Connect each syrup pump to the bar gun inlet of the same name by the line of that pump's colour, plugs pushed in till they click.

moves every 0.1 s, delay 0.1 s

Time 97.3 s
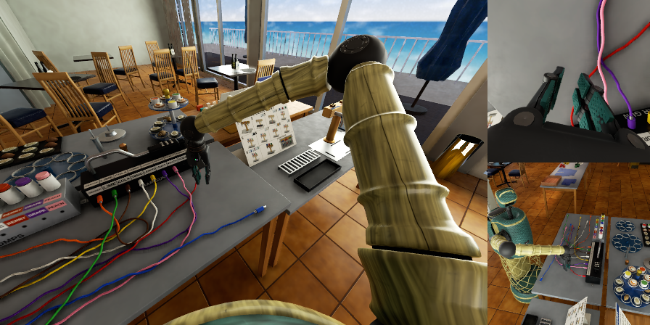C539 R460629387500600500400500502028e563520362

R537501481500519499500e530486488
R537501481500518499500
R537500481499518500500
R537499481499519500500e529486485
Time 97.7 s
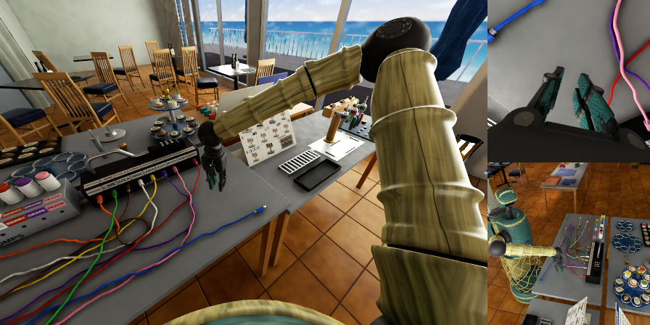C539 R477630379500600500405500531028e576513356

R537500481500519499500e528488485
R536501481500519499500
R536500481499519500500
R537500480499518499500e529489481
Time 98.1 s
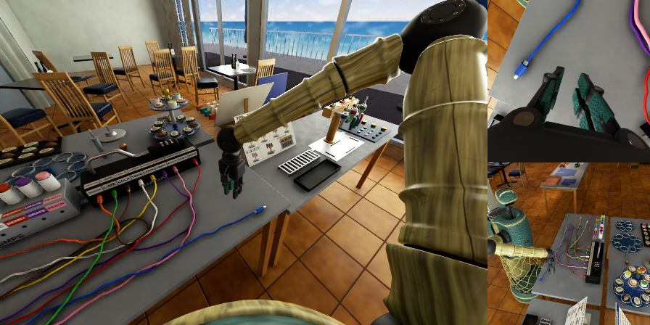C539 R493630370499600500418499557028e589507349

R537501481500518499500e528491482
R536503482500519499500e527492482
R533506482500518499500e524494483
R525512486500515499500e514498490
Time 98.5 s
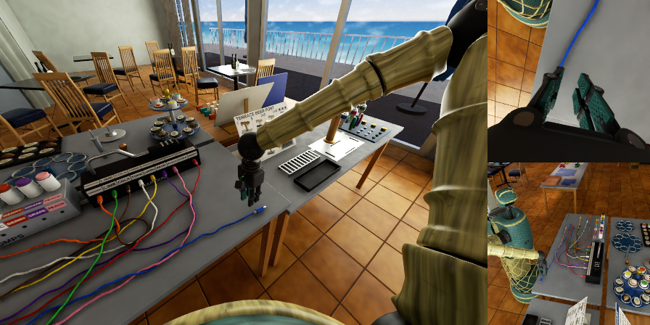C539 R509631362499600500437499578028e602503340

R516515492499512500500e505500497
R506510497e500500501
R501503499500501499500e498500502
hold
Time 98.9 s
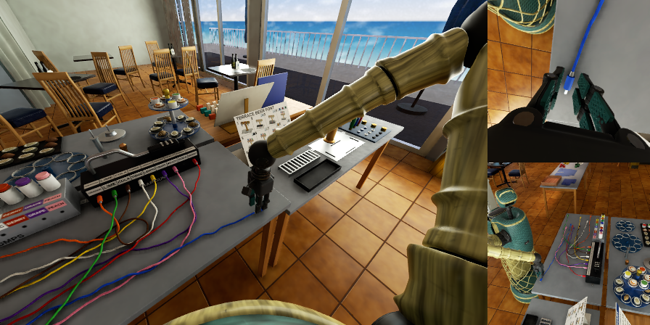C539 R515636359500600500449500586028e606503338

hold
R499507502500501500500
R497514503501501501500
R497518503
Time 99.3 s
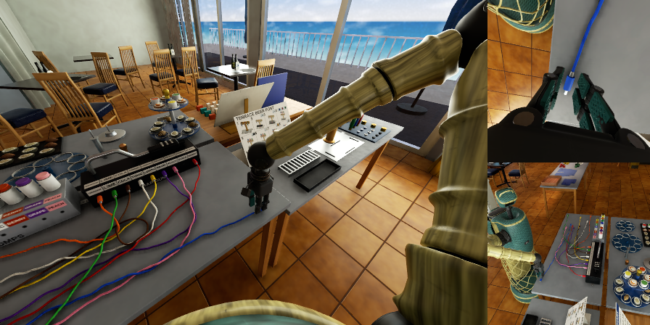C539 R515638359500600500450500586028e605503339

R499518502e493509510
R499515501e495508509
R499512500e495506507
R499508500
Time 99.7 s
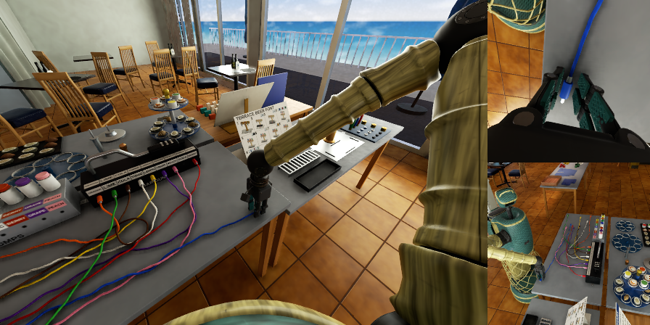C539 R514645360499600501449499586028e601506343

R500504500
R500502500
R500501500500500500472
hold
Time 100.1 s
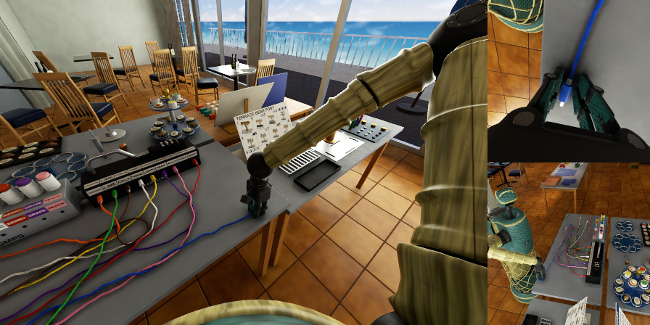C539 R514647360499600501449499586028e600507344

hold
R500501500
hold
hold
R497489501
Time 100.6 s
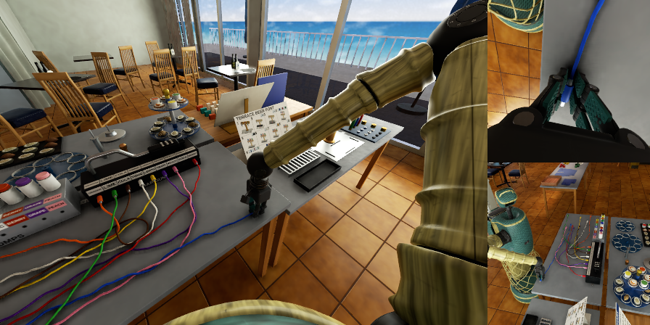C539 R514647360499600501449499586016e600507344

R494477504500498500500e506492491
R488470507500492500500e506494492
R483471510500485500500e501497497
R478475514500482500500e494499502
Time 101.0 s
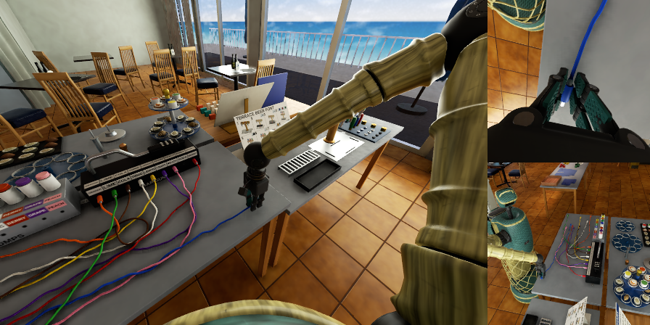C539 R511637362499600501442499582016e602505342

R474479516500481500500e490502507
R472484517500481500500e486505510
R471488519500482500500e482506512
R470491519500482500500e480508514
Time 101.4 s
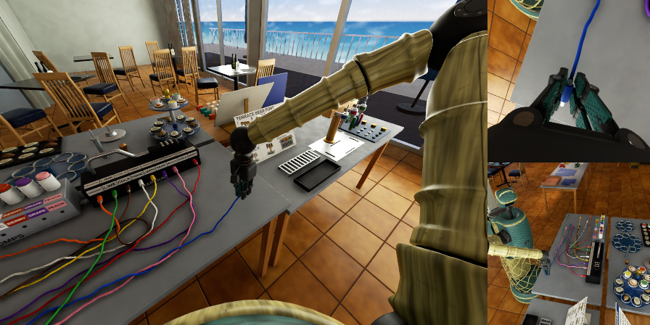C539 R500628370499600501421499562016e598505344

R469493519500482500500e479509515
R469496519500482500500e478510515
R470498519500482500500e478512515
R470499519500482501500
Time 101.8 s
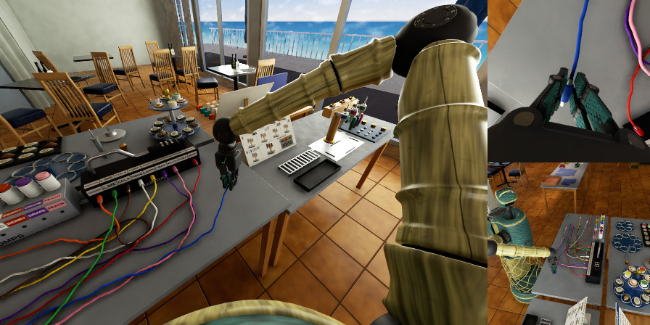C539 R486626379500600500407500538016e588509350

R469499520500481501500
R469499520501481500500
R469500520501482500500e475515514
R468500519500482501500e477517514
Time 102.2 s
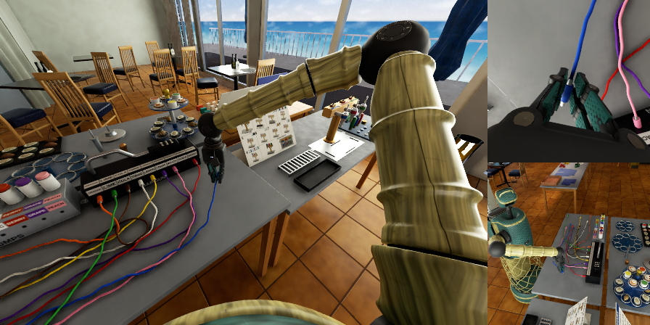C539 R473625388500600500400500510016e577514357

R470501519500482501500e476516512
R470501519501482500500e474516511
R469501519501482500500
R469502520500482500500
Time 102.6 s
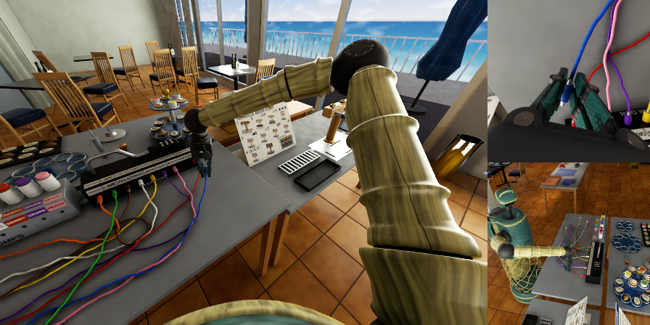C539 R459626396500600500402500482016e566522363

R469504520500482500500
R470506519501482501500e473520509
R471509519501482501500e474522509
R473515519500483500500e473523508
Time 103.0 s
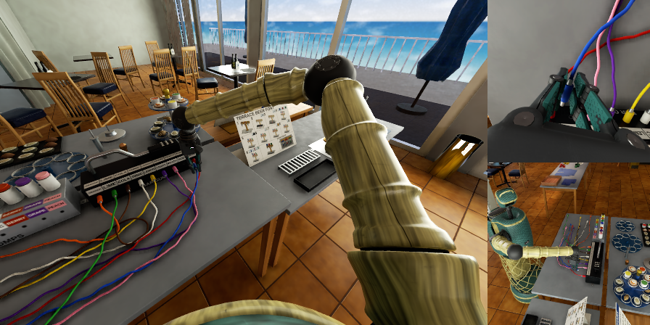C539 R446628405500600499411500455016e554529367

R476519519500486500500e474524507
R481520517501492500500e479521505
R487517513
R494510507501499501500
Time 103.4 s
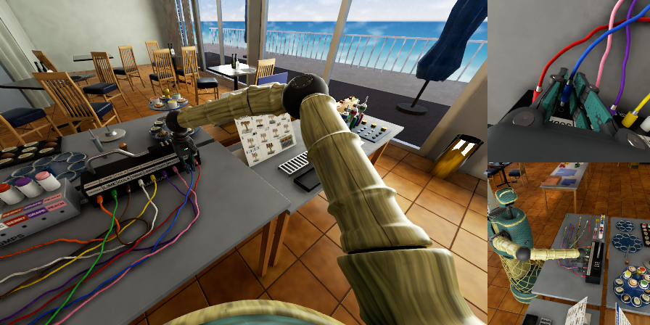C539 R436637414501600499420500441016e540542370

hold
hold
hold
R499500500
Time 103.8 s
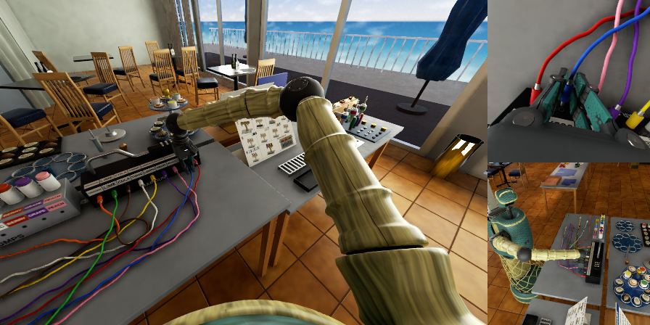C539 R435637414500600500420500440016e540542370

R498500501
R497499502
R496499503
R496500503
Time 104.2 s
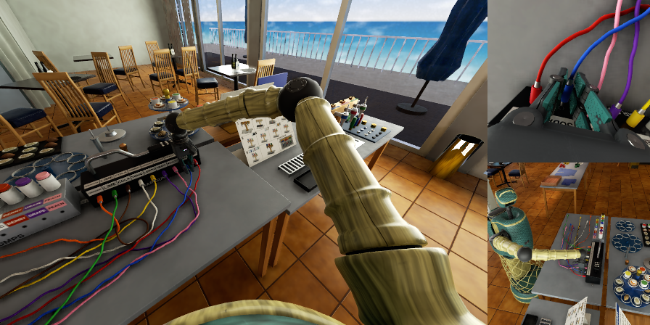C539 R435637415500600500420500440016e539542370

R497500503
R498500503
R497500504
R497500504
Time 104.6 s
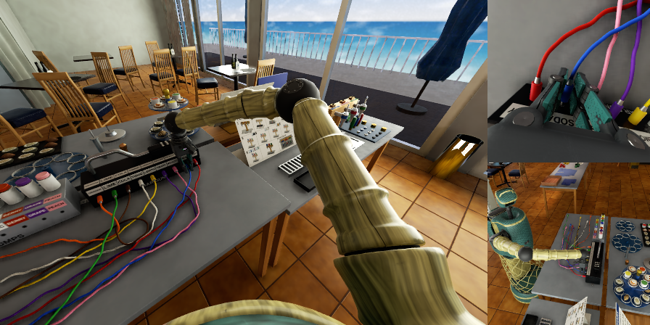C539 R433637417500600500420500440016e537543370

R496500504
R496500505
R496500505
R496500505
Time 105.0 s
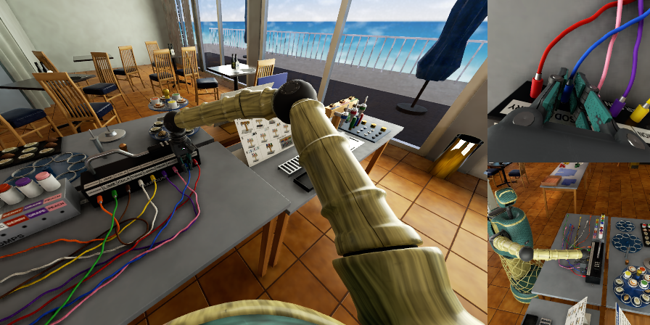C539 R432637418500600499420500440016e536544370

R495500506
R495500507
hold
hold
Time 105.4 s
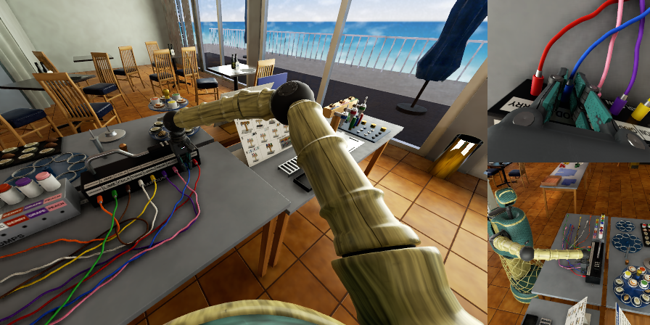C539 R431637419500600499420500440016e534545370

hold
R499500501
R500500499
R501500498
Re502502501
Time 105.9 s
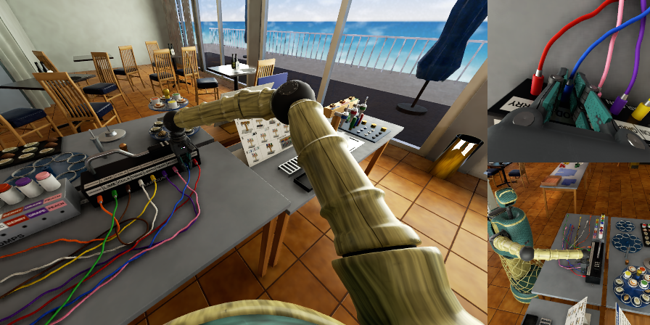C539 R432637419500600500420500440016e535544370

hold
hold
R500499500500500500500
hold
hold
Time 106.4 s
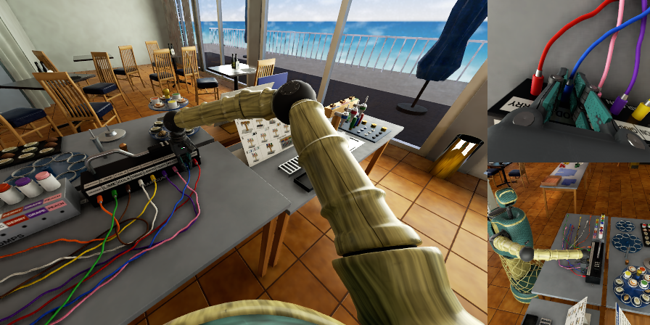C539 R432637419500600500420500440016e535544370

hold
R500499499500500500510
hold
hold
R500500500
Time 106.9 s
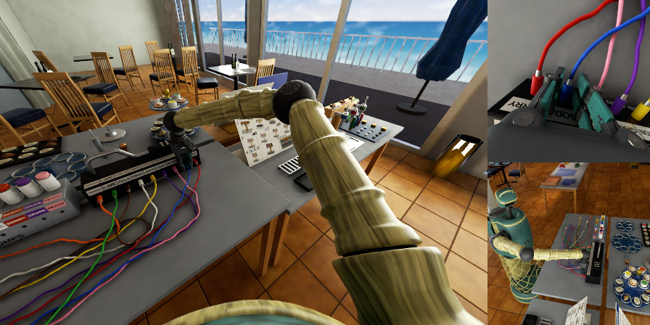C539 R432637419500600500420500440026e535544370

R501500500
R504492495
R508482489
R517478481500499500500e523481497
R526480473e533478496
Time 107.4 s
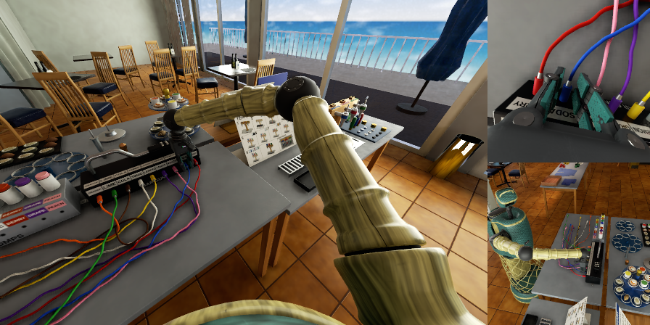C539 R434633417500600500420500440026e538541369

R534486469499498500500e539479495
R537492467499498499500e541481494
R538495466499498499500e541483493
R538495466499498500500e541485492
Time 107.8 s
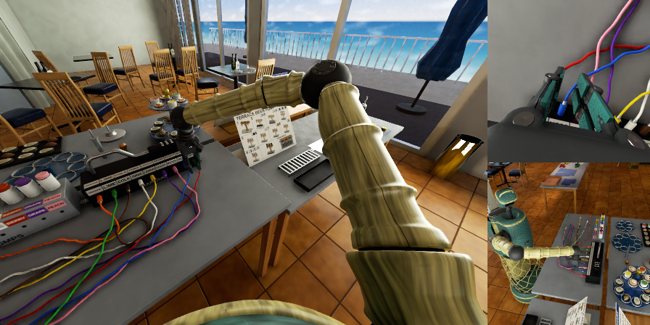C539 R447627404500600501421500438026e554531367

R539495466499497500500e541487491
R539495465e540488490
R538496465499498499500e539489489
R538496466500498499500e539490487
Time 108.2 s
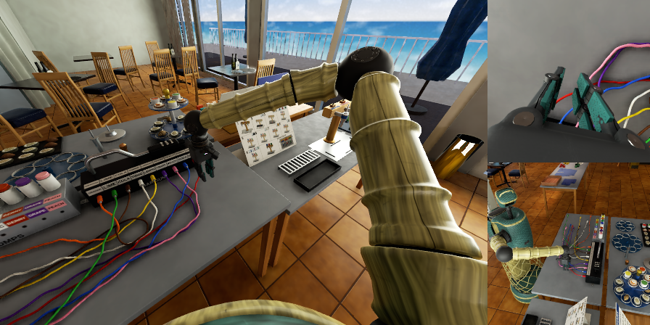C539 R464625388499600500423500436026e573525363

R539495466499498499500e539491486
R539495466499497499500e540492485
R539495466e539494484
R539496465499498499500e540496482
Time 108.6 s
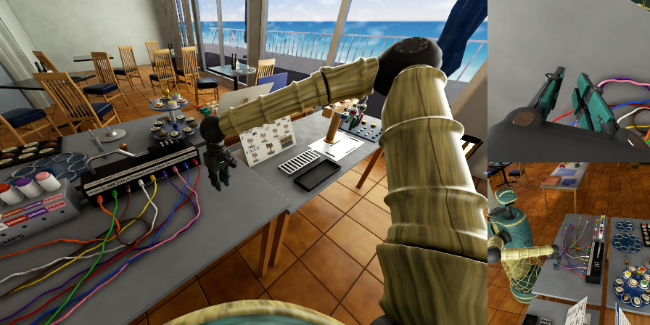C539 R480623374500600501426500433026e590520357

R539495465499498499500e540497481
R538495466499497499500e540498480
R537495467e539499479
R535496468499498500500e538502479
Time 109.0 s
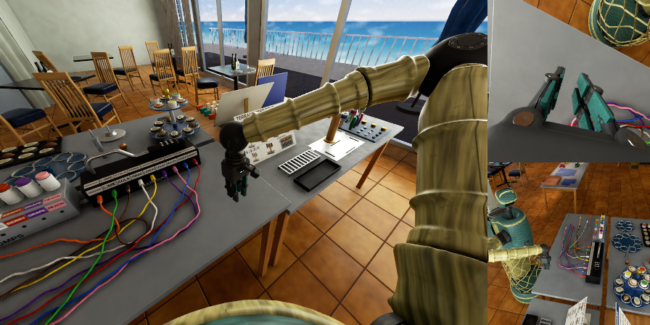C539 R497621358500600501428500430026e608519348

R529497474e531503482
R522498481499499499500e522503486
R512499490
R503499496500499499500
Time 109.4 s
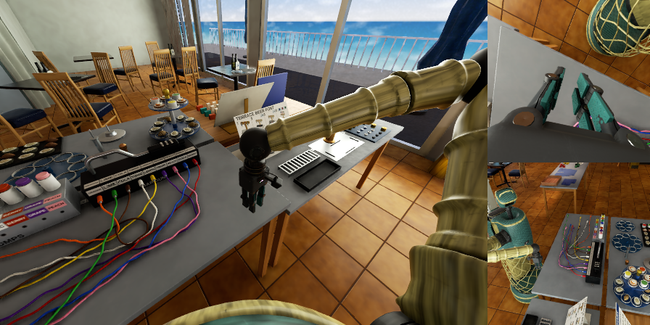C539 R510620347499600500430500429026e622520340

hold
hold
hold
B500500503
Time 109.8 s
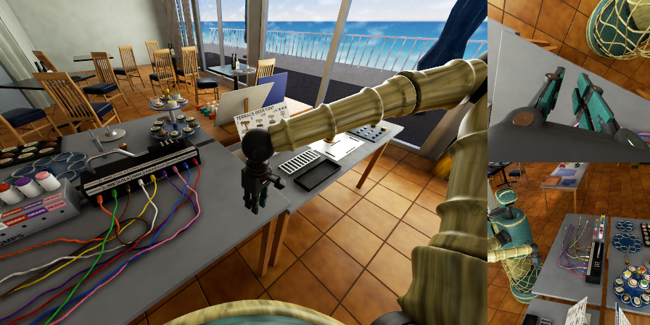C539 R511619346500600500430500428026e623519339

R500500500 B500500509
B500500517
B500500525
R499500500 B500500532
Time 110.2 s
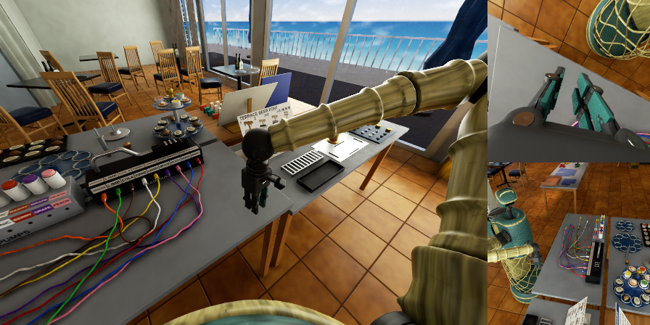C539 R511619346500600500430500428026e623519339

B500500538
R499500500 B500500545
R499500500 B500500552
B500500557
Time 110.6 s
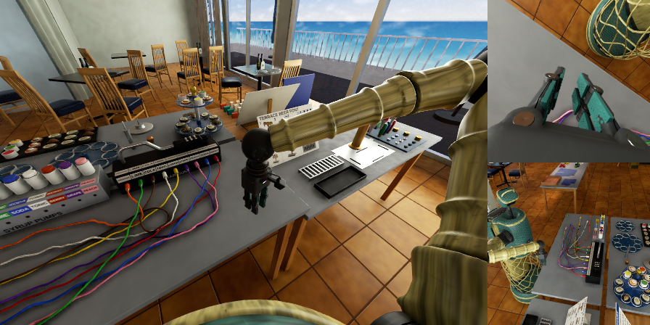C539 R511619346500600500430500428026e623519339

R498500500 B500500562
B500500567
B500500571
B500500574
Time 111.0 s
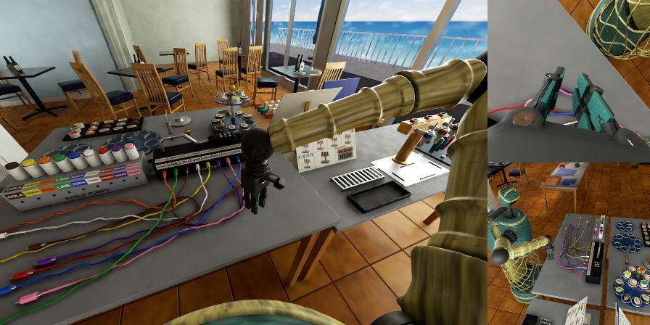C539 R511619346500600500430500428026e622519339

B500500578
B500500580
B500500582
B500500582
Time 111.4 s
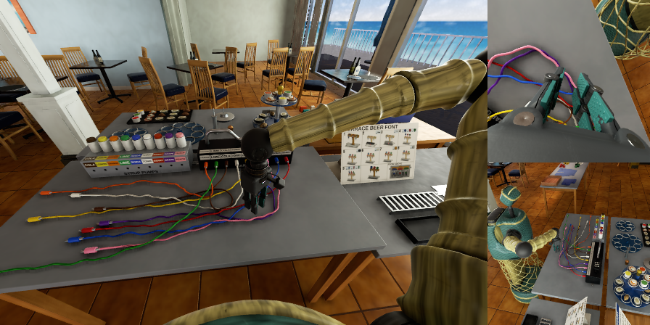C539 R511619346500600500430500428026e622519339

B500500583
B500500582
B500500581
B500500579
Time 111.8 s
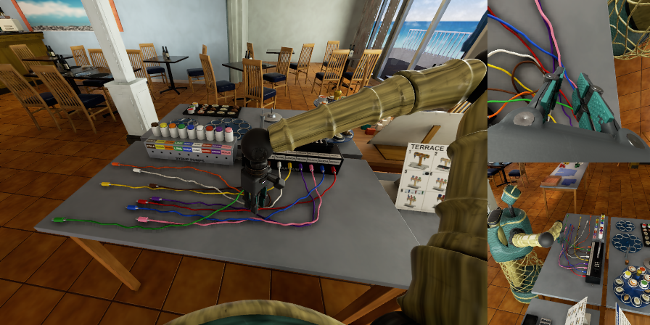C539 R511619346500600500430500428026e622519339

B500500576
B500500573
B500500569
B500500564
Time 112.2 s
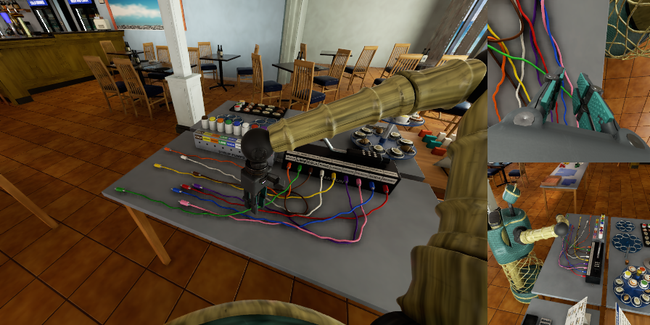C539 R511619346500600500430500428026e622519339

B500500560
B500500554
B500500547
B500500542
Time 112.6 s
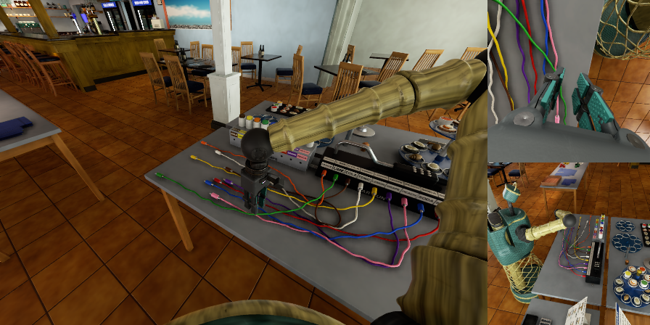C539 R511619346500600500430500428026e622519339

B500500535
R501499500 B500500527
B500500520
B500500513
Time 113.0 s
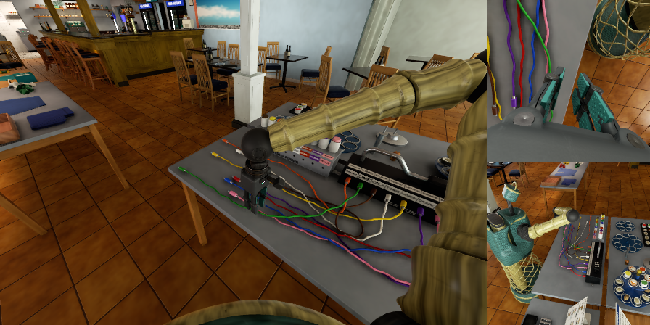C539 R511619346500600500430500428026e623519339

hold
R500500499 B507500501
R501500499 B521500500
B536500500
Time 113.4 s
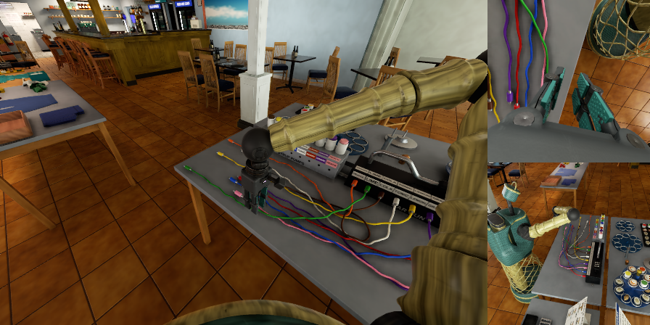C538 R511619346500600500430500428026e622519340

B547500500
B553500500
B553500500
B548500500
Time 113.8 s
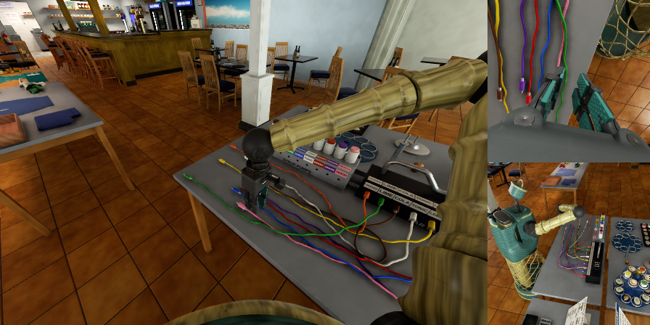C539 R511619346500600500430500428026e623519339

B539500500
B525500500
hold
hold
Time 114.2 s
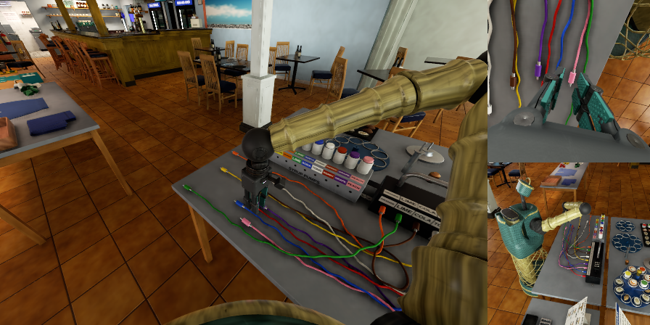C539 R511620345500600500430500428026e623519338

R498508497500499500500
R495520499500498500500
R493528499500497500500
R493528496500497500500e486511516
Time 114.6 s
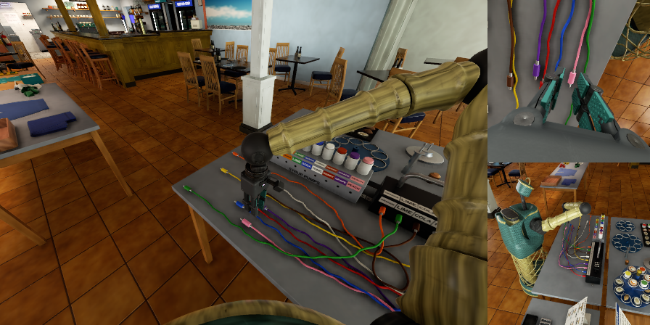C539 R510624345500600500431500427026e621520341

R494524496500497500500e489512514
R495519498e491508510
R498510499
R499502499
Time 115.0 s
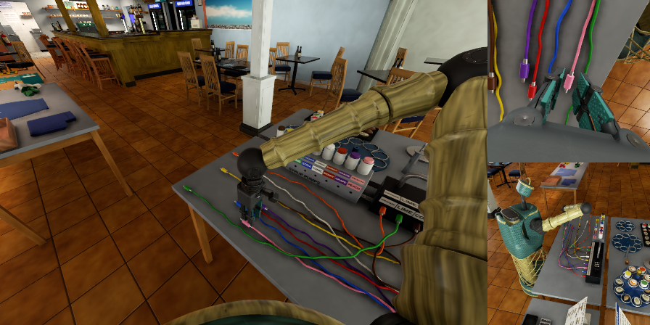C539 R508634344500600500434500425026e615524347

hold
hold
hold
hold
R499507498500499501497
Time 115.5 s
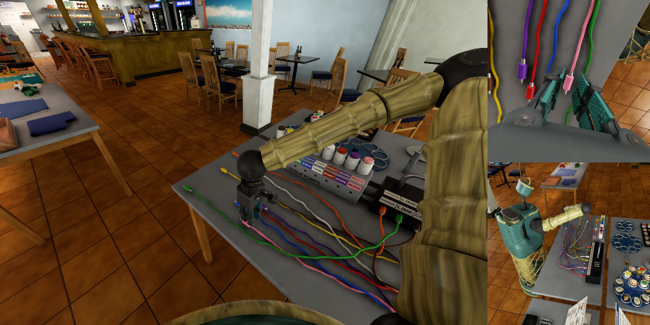C539 R508635344500600500434500425026e615524347

R498515497
R498519497
R498518498500500501500e496511508
R499515498e498511506
